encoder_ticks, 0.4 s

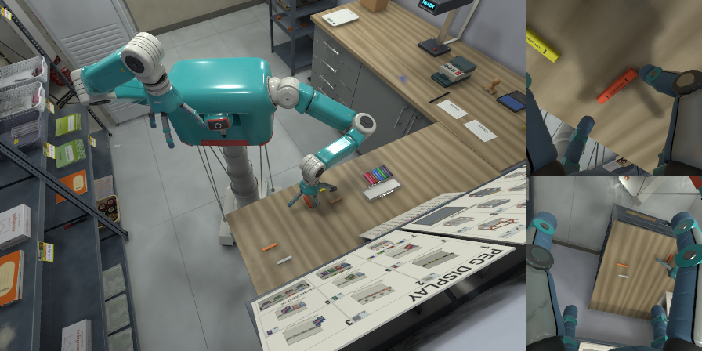R joints 128 32 -64 69 125 -115 -13, 354 -25 501, 0 0 -100, 0 100 0, 126, tips 0 -73 123, 72 0 123, 0 72 123, -72 0 123. L joints 15 68 -21 128 -110 99 76, 322 370 45, 0 0 -100, 88 48 1, 68, tips 0 41 123, 96 0 108, 0 -41 123, -92 0 112. Torso joints 521. Base. Camera 873 300 1027, -55 -11 -83, -7 99 -8
3507,2413,1319,2828,3474,736,1904,126,0,-73,123,72,0,123,0,72,123,-72,0,123,2223,2819,1811,3504,793,3170,2917,68,0,41,123,96,0,108,0,-41,123,-92,0,112,521,0,0,2048

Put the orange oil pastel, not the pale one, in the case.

3506,2414,1319,2830,3474,737,1905,126,0,-73,123,72,0,123,0,72,123,-72,0,123,2235,2808,1801,3499,792,3174,2922,68,0,41,123,96,0,109,0,-41,123,-96,0,108,522,0,0,2048
